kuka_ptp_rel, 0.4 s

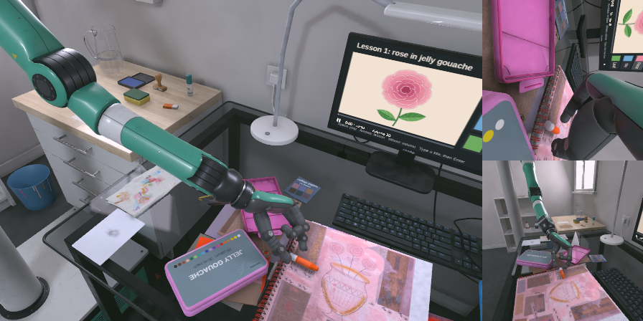R joints 82 38 34 39 -19 -112, 215 -819 793, -31 -72 -62, 93 -35 -6, 18, tips 21 31 154, 23 85 154, 8 54 93. Camera -232 -931 1411, 67 39 -63, 52 -85 2

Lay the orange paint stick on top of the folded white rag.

PTP_REL {A1 0.10, A2 4.39, A3 -12.63, A4 33.15, A5 5.23, A6 -31.94}
GRIP(17.9)
